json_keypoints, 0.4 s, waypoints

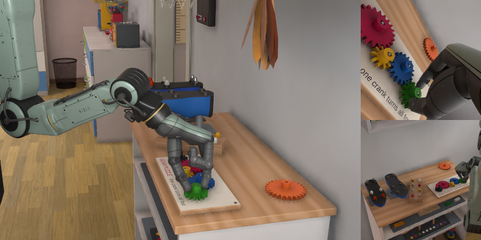R 367 -367 46, -4 -38 -93, 98 -20 3, 11, tips 21 35 149, 21 77 151, 8 54 76, -13 51 67. Base. Camera -155 -1148 508, 50 81 -32, 85 -52 1
{"arm": {"points": [372.0, -321.9, 157.4, 351.7, -363.9, 45.8, 382.1, -370.0, 46.8], "thumb": [20.9, 35.1, 149.0], "index": [21.1, 76.6, 150.7], "middle": [8.2, 53.7, 76.3], "ring": [-13.5, 51.3, 67.4]}, "base": [0.0, 0.0, 0.000]}

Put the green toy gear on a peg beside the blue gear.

{"arm": {"points": [371.9, -321.8, 172.7, 344.4, -362.5, 60.8, 389.3, -371.5, 62.4], "thumb": [19.9, 25.0, 149.0], "index": [19.1, 86.6, 149.7], "middle": [8.2, 52.9, 86.6], "ring": [-13.4, 48.5, 78.1]}, "base": [-0.1, 0.0, 0.000]}
